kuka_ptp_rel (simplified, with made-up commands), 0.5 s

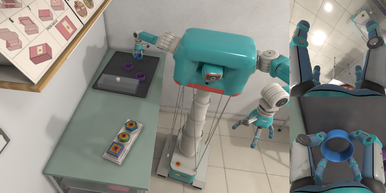R joints -55 19 88 55 53 -86 -78, -391 -622 897, 0 0 -100, 80 -60 0, 61, tips 0 -38 123, 37 0 123, 0 37 123, -37 0 123. L joints 87 54 -60 94 -81 104 -31, 473 213 1222, 0 0 -100, 0 -100 0, 126, tips 0 73 123, 73 0 123, 0 -73 123, -73 0 123. Torso joints 580. Base. Camera 1115 -58 1929, -68 -23 -69, -32 95 1

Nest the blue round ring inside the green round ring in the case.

R: PTP_REL {A1 -2.04, A2 -6.25, A3 2.26, A4 26.26, A5 1.89, A6 -14.06, A7 14.52}
R: GRIP(43.8)
R: SET_thumb({thumb_x 0.0, thumb_y 11.5, thumb_z -2.6})
R: SET_index({index_x -16.3, index_y 0.0, index_z -4.7})
R: SET_middle({middle_x 0.0, middle_y -14.6, middle_z -4.2})
R: SET_ring({ring_x 15.3, ring_y 0.0, ring_z -4.8})
L: PTP_REL {A1 0.17, A2 -0.06, A3 0.04, A4 -0.13, A5 0.09, A6 0.15, A7 0.01}
SET_torso({t1 -1.4})
